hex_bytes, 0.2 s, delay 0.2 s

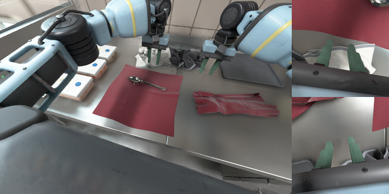R 279 329 385, -4 100 -7, -95 -1 30, 33. L 39 331 465, -3 100 -9, -95 0 31, 33. Base. Head 17 54. Camera 393, 0 81 58, 100 0 0

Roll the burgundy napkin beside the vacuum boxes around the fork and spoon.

800800800800800800B2E800800800800800800B2D7FD95B7FA800800
